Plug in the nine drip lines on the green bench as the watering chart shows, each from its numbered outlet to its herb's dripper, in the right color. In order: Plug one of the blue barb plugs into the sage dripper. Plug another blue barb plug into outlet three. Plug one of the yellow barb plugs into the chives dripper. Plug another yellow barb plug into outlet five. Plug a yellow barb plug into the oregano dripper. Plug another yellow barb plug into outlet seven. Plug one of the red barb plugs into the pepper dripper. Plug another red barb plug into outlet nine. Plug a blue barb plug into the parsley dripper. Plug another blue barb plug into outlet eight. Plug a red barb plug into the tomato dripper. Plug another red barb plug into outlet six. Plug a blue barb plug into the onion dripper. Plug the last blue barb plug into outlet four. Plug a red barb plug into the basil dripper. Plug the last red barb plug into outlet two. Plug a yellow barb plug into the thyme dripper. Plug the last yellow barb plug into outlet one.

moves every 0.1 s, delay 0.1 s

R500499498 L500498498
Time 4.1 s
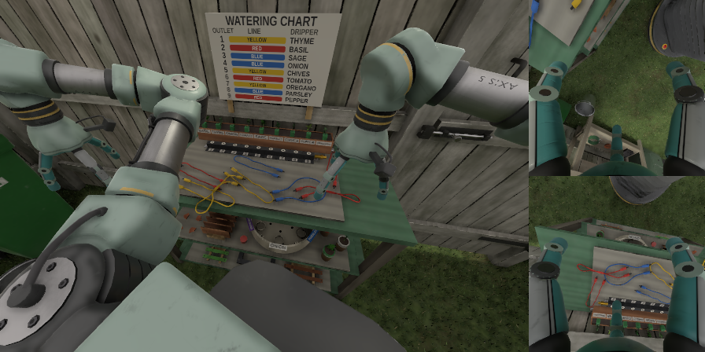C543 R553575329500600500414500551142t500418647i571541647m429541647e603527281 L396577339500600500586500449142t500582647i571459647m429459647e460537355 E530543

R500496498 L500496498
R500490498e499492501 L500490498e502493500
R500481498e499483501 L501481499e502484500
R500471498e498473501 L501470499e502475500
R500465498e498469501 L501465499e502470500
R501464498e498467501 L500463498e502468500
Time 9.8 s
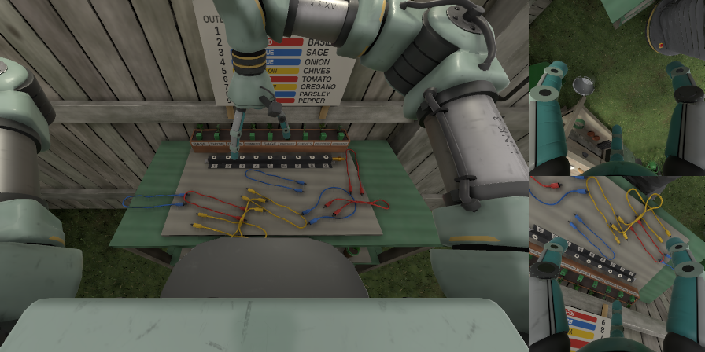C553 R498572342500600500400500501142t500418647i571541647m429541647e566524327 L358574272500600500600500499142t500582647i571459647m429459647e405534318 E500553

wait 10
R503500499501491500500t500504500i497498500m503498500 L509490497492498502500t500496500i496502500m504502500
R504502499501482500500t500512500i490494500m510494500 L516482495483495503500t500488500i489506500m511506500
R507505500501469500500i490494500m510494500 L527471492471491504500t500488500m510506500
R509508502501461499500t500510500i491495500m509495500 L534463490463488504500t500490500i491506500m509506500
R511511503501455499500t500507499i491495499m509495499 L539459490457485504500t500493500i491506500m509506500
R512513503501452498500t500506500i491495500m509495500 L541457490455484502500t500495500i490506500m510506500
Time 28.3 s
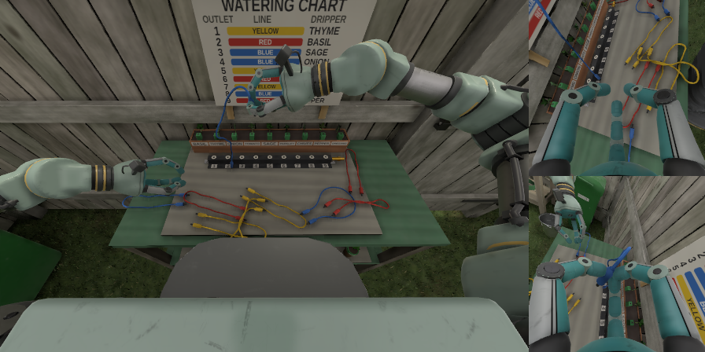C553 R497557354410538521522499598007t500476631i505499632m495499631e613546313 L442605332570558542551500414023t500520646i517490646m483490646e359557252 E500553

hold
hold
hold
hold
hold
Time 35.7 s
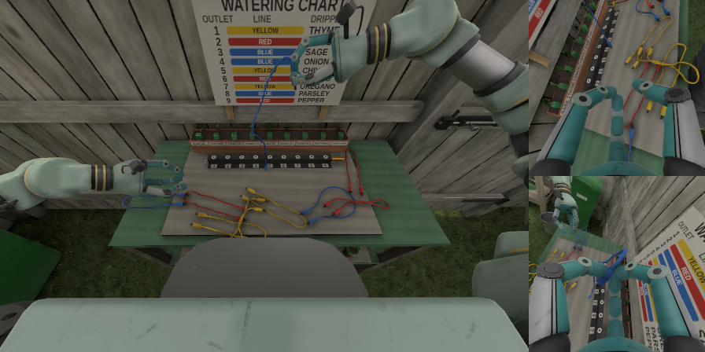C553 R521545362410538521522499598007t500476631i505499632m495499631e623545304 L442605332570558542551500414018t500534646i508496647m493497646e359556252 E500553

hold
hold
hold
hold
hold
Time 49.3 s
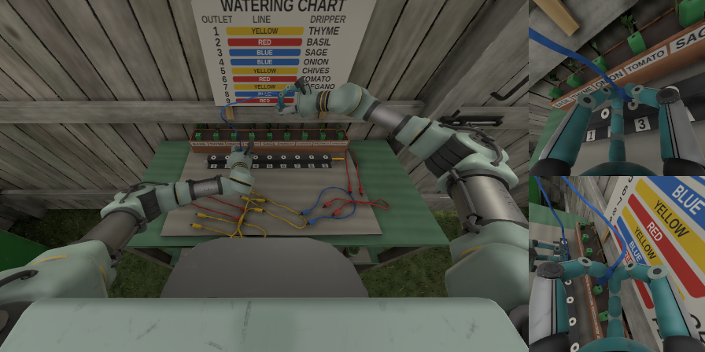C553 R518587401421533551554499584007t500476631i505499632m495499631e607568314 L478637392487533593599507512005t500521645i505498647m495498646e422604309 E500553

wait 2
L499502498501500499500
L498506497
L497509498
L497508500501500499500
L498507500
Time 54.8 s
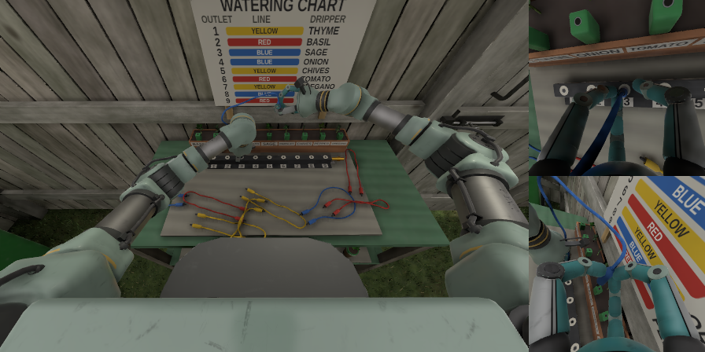C553 R518587401421533551554499584007t500476631i505499632m495499631e607568314 L477640391482590541591500541017t500534646i508496647m494497646e437595319 E500553

hold
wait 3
Lt500495500i496502499m503501500
L500498499
Lt500495500m503501500
Lt500495500i496501499
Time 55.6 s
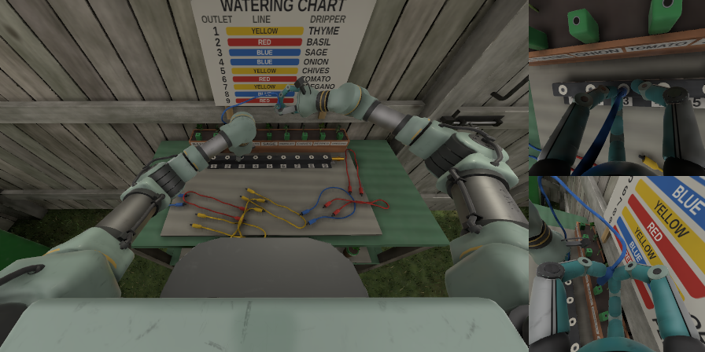C553 R518587401421533551554499584007t500476631i505499632m495499631e607568314 L478640391482590540591500542014t500531646i507497648m494497647e437594319 E500553

Lt500495500
Lt500495501m501500500
Lt500495500
Lt500495500
Lt500498499m503501498
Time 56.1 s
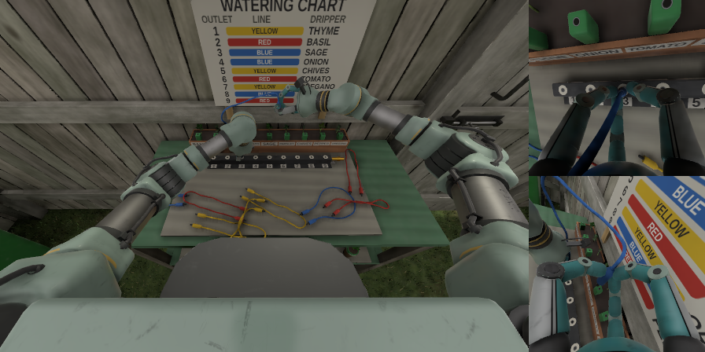C553 R518587401421533551554499584007t500476631i505499632m495499631e607568314 L478640391482590540591500542010t500524647i507497648m494497648e437594319 E500553

Lt500485493i479511485m520511486
Lt500473485i465520468m534519469
Lt500465476i458524451m541523453
Lt500466478i459523453
L500498499500500500500i460523453m540523454
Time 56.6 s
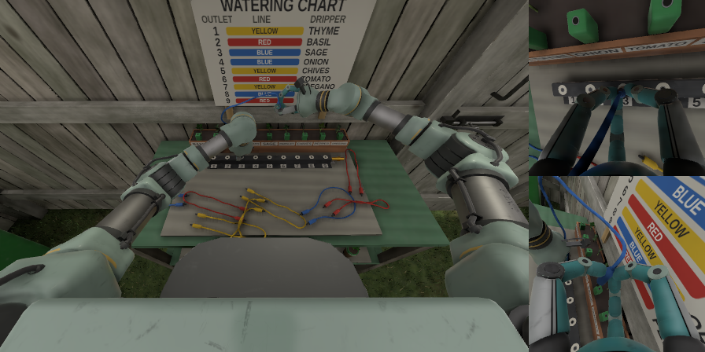C553 R518587401421533551554499584007t500476631i505499632m495499631e607568314 L478640391482590540591500542005t500520645i505497647m495497647e437594319 E500553

Lt500468480
hold
hold
L499500499
L498502499
L498505499
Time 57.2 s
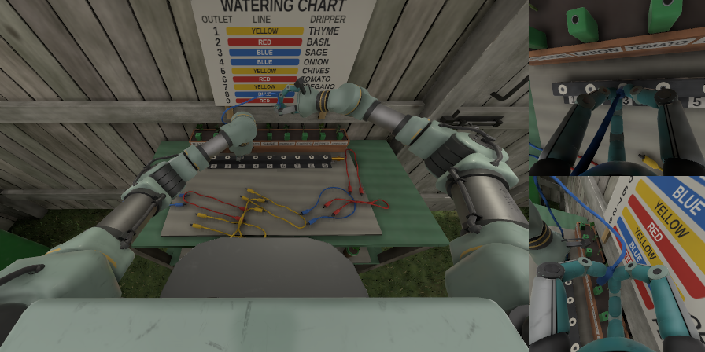C553 R518587401421533551554499584007t500476631i505499632m495499631e607568314 L478641391482590539591500542005t500519645i505497647m495497647e438594319 E500553

L498509499
L498512499
L498514499
R499499500 L499515499t500469480i460524451
L499516499t500468479i460524453
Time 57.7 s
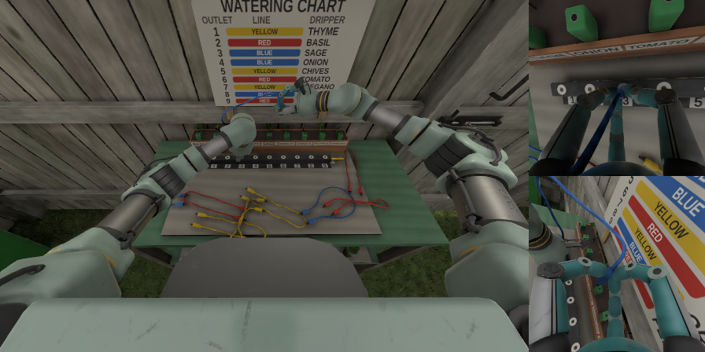C553 R518586402421533551554499584007t500476631i505499632m495499631e607568315 L478641392482590540591499542004t500519645i505497647m495497646e437595320 E500553

hold
L498511499
hold
L498511499
hold
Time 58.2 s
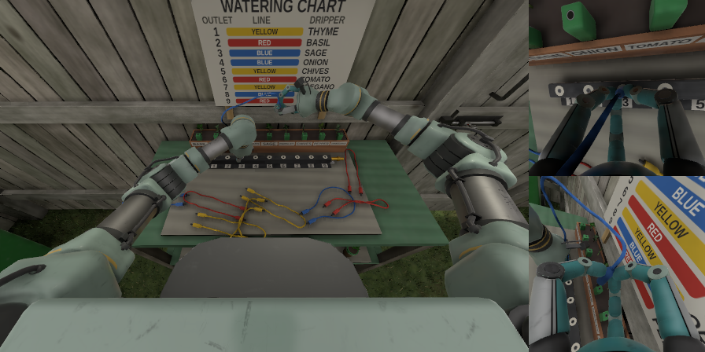C553 R518586402421533551554499584007t500476631i505499632m495499631e607568315 L478643392482590541591499542004t500518644i505497647m496496646e438595320 E500553

L499511499
L499510499
L498508498
L498505498
L498502498
L498501498
hold
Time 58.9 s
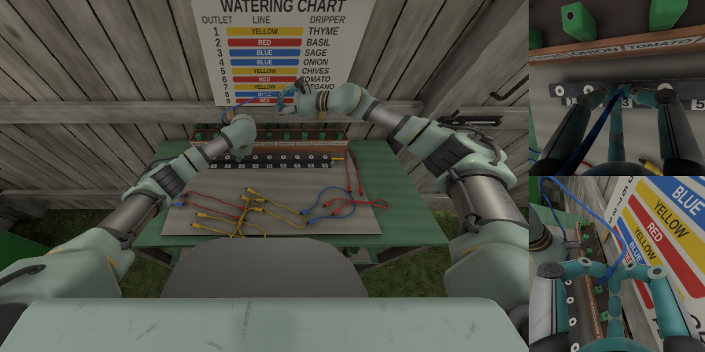C553 R518587402421533551554499584007t500476631i505499632m495499631e607568315 L478642392482590540591500542004t500518644i505497647m496496646e438595320 E500553

hold
hold
L499498498
L499495498
L499494498
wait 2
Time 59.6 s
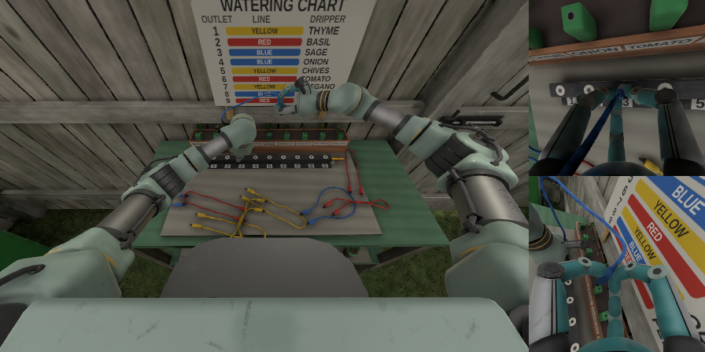C553 R518587401421533551554499584007t500476631i505499632m495499631e607568314 L478642391482590539591500542004t500519644i505497647m496497646e437595319 E500553

hold
hold
hold
Lt500502498i487508489m511507492
Lt500519499i507497499m499500499
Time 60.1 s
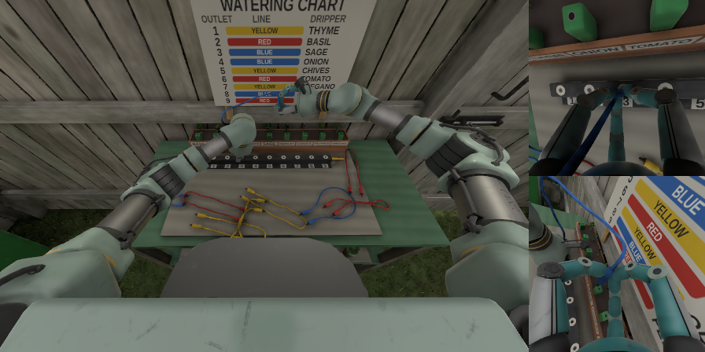C553 R518587401421533551554499584007t500476631i505499632m495499631e607567313 L478642391482590539591500542004t500519644i505497647m495497647e437595319 E500553

Lt500517498
Lt500517497i502497500
Lt500505501i498499501
Lt500498503i497501501
Lt500495504
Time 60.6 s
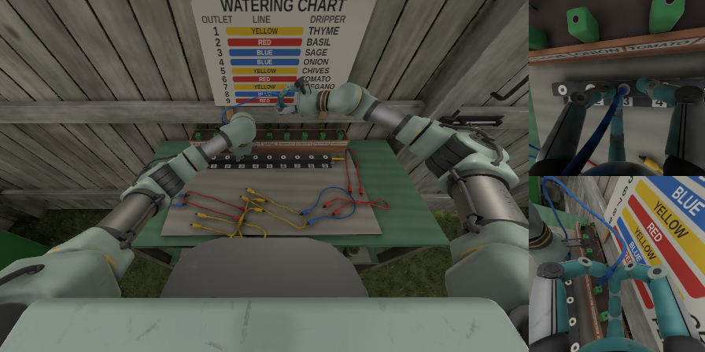C553 R518587401421533551554499584007t500476631i505499632m495499631e607568314 L478641391482590540591500542021t500539643i509495647m494497646e437594319 E500553

hold
Lt500498501
hold
hold
R498506501502504506500 L499498491
R497514504505508511500 L500496483
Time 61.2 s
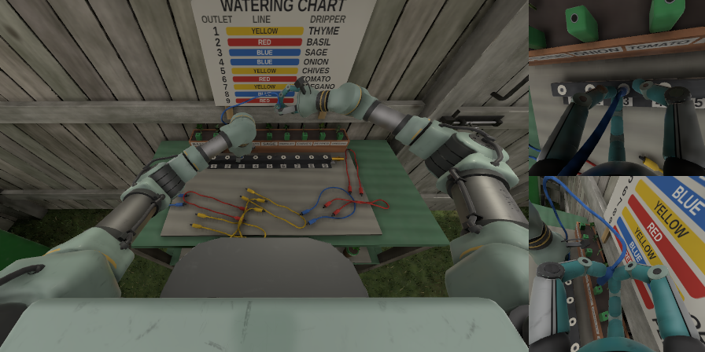C553 R518587401421533551554499584007t500476631i505499632m495499631e607568314 L478641391482590540591500542018t500534646i508495647m494497646e437594319 E500553

R495521504506513516500 L505492472
R495520503508515518500e496529494 L510487466501501500500
R494516500507515516500e497504501 L509480465508505501500
R495512499505514514500e496486507 L503475468515511502500
R496509498504515512500e492480511 L493471469524515503500
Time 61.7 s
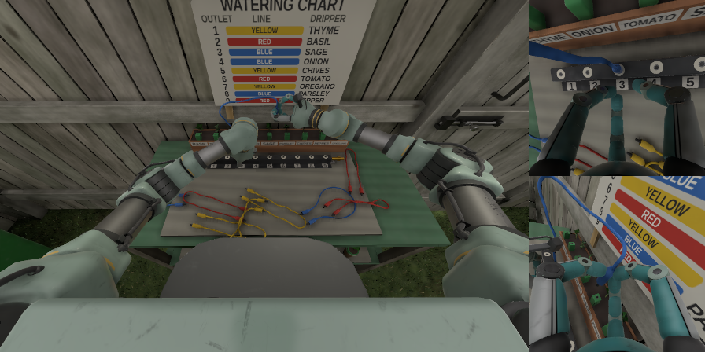C553 R517593404426513565566505575007t500476631i505499632m495499631e607576312 L480637381483588543592499539018t500534646i508495647m494497646e433597317 E500553

R495510498503518511500 L482471468529518504500
R495514499502523510500 L469471465533518504500
R495518501501528508500 L457472462535518504500
R495523503498533504500 L447475460534516503500
R494526504496537499500 L440478460531514502500
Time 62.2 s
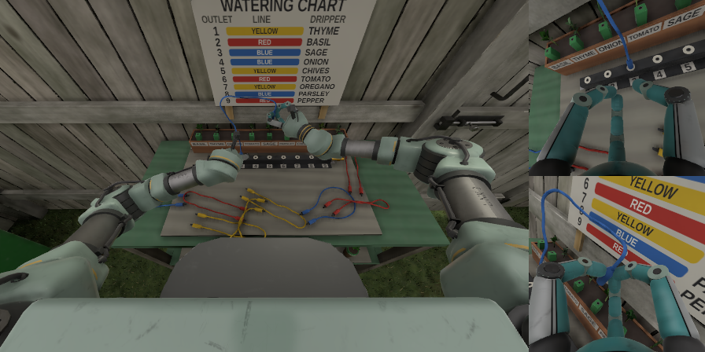C553 R516598405444501583582513555007t500476631i505499632m495499631e603572316 L471626371492564577598492516018t500534646i508495647m494497646e413601307 E500553

R494530507492539491500 L435481461527513502500
R494533509490539486500 L432484462524512503500
R495535512489533484500 L430487464521511504500
R496536514490526485500 L431490465519510506500
R499532515 L439494470515509506500
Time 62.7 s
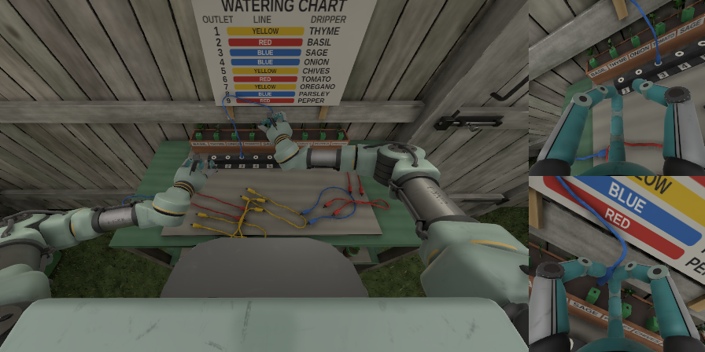C553 R515610409488513598599505511007t500476631i505499632m495499631e585580321 L446619358505534594600493498018t500534646i508495647m494497646e381592283 E500553

R502526514496509495500 L451498476511508506500
R504518511 L469499484507506505500
R505512507
R503507504
L499499498
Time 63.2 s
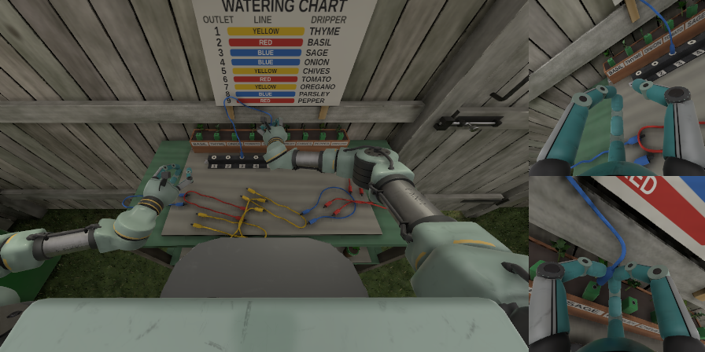C553 R516620414500518598600499500007t500476631i505499632m495499631e574585323 L431619351511523597599500489018t500534646i508495647m494497646e367579265 E500553

hold
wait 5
R502498499 L502498499
R503498499 L503498499
hold
hold
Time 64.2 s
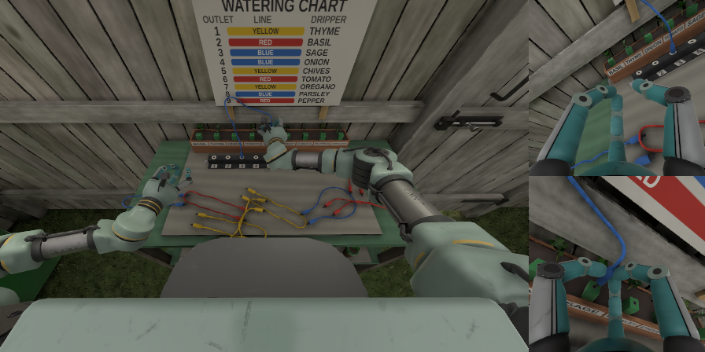C553 R516620415500519598600499500007t500476631i505499632m495499631e573585323 L431619351511522597599500489018t500534646i508495647m494497646e366579264 E500553

hold
hold
R499501498503499496500
R497503497506499494500
R497505498506499494500
R499506500
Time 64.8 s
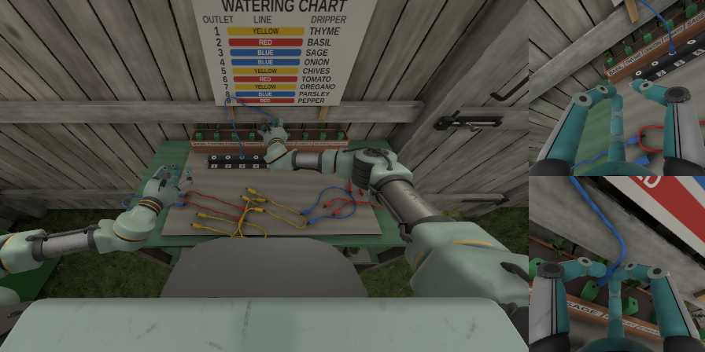C553 R516621415500516599600497501007t500476631i505499632m495499631e573585323 L431619351511522597599500489018t500534646i508495647m494497646e367579264 E500553

R500505500
R501506499
hold
R501504498
hold
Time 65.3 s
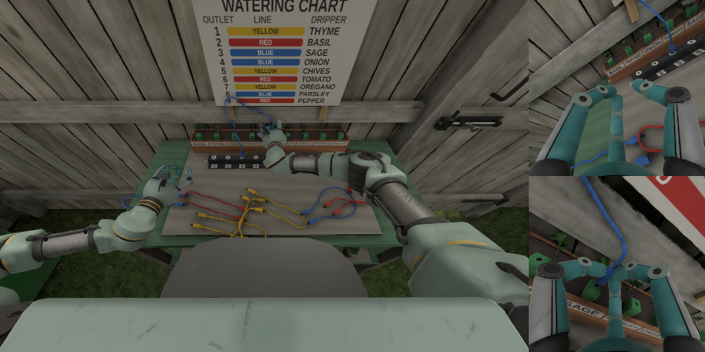C553 R516622415500513599600493501007t500476631i505499632m495499631e571587322 L431619351511522597599500489018t500534646i508495647m494497646e367579264 E500553

hold
hold
R502505499
R502506499
hold
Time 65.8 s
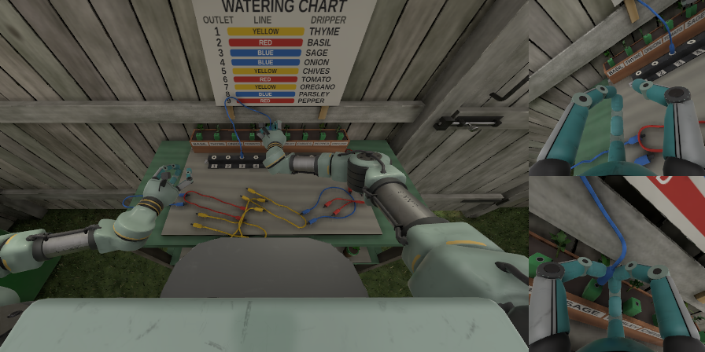C553 R516623415500512599600493501007t500476631i505499632m495499631e571588323 L431619351511522597599500489018t500534646i508495647m494497646e367579265 E500553

hold
hold
R502502498
R502498498
R501497499
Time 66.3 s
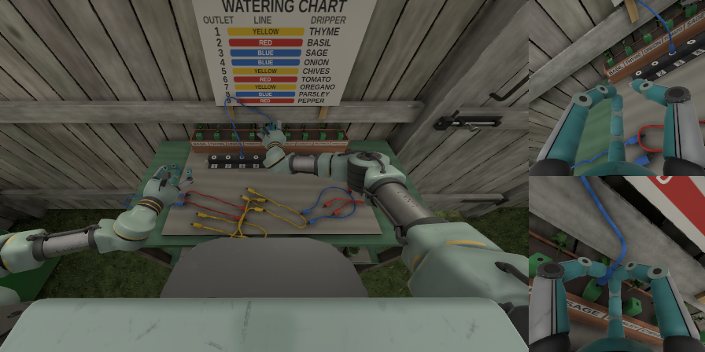C553 R516623415500512599600494501007t500476631i505499632m495499631e571588323 L431619351511522597599500489018t500534646i508495647m494497646e367579265 E500553

R500497499499500500500
R499498499499500501500
R499501498
R500503499
R501505499
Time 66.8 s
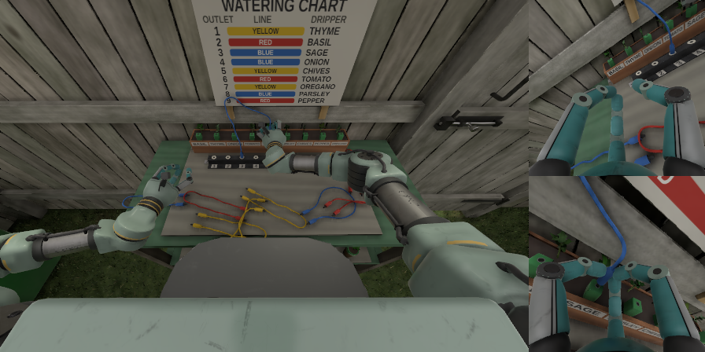C553 R515623415500514599600494501007t500476631i505499632m495499632e571587322 L431619351511522597599500489018t500534646i508495647m494497646e367579264 E500553

hold
hold
hold
hold
R501504499
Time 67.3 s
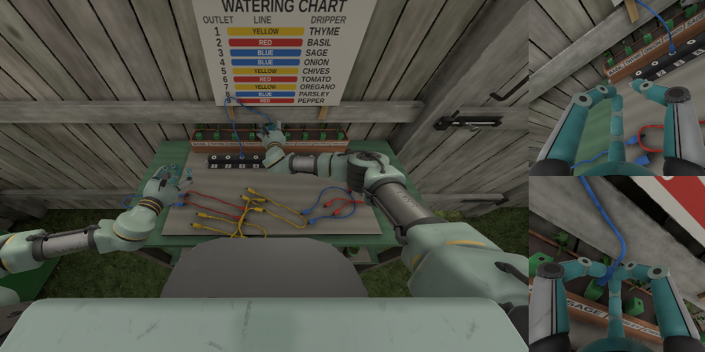C553 R515623415500514599600495501007t500476631i505499632m495499631e571588322 L431619351511522597599500489018t500534646i508495647m494497646e367579265 E500553

R501505499
hold
hold
hold
R502506498500500499500
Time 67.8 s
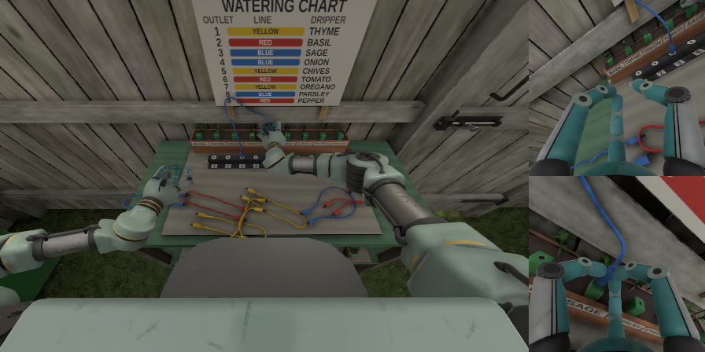C553 R515624416500514599600495501007t500476631i505499632m495499631e570588322 L431619351511522597599500489018t500534646i508495647m494497646e367579265 E500553

R503509498501500498500
R503511498
R503512498501500499500
R503513498
R503513498
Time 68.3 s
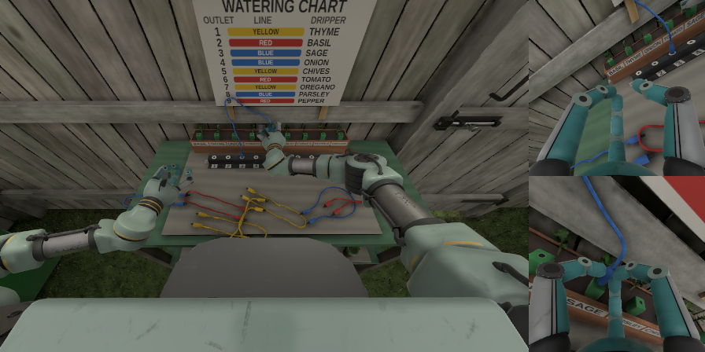C553 R515625416500512599600494501007t500476631i505499632m495499631e570589323 L431619351511522597599500489018t500534646i508495647m494497646e367579265 E500553

hold
R502509499
R502509499
R503509500
hold
R503509499
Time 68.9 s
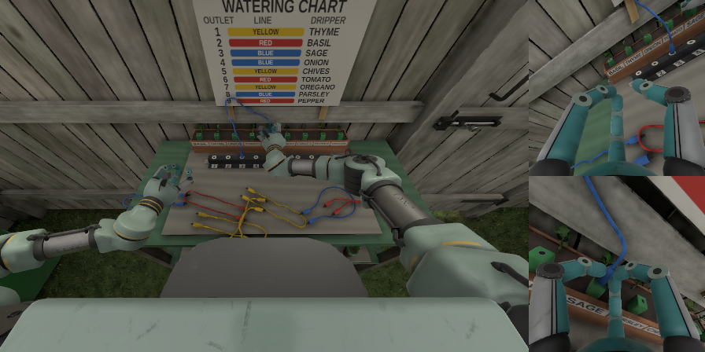C552 R515626416500511599600494501007t500476631i505499632m495499631e569590323 L431619352511522597599500489018t500534646i508495647m494497646e367579266 E500553

R503508499t500513493
R503507499
R503504499
R503502499
hold
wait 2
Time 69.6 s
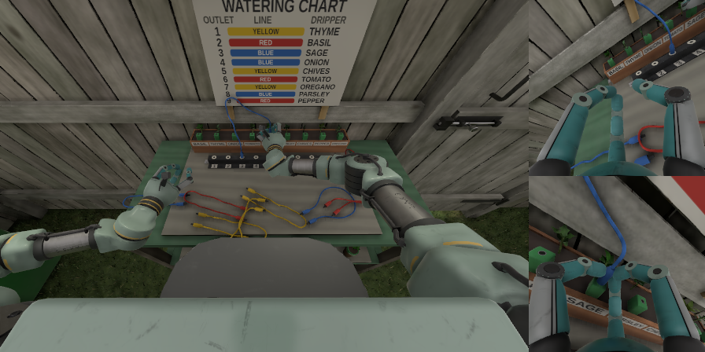C553 R515626415500512599600494501007t500476631i505499632m495499632e570589322 L431619351511522597599500489018t500534646i508495647m494497646e367579265 E500553

hold
R503499499
R503496499
R503495499
hold
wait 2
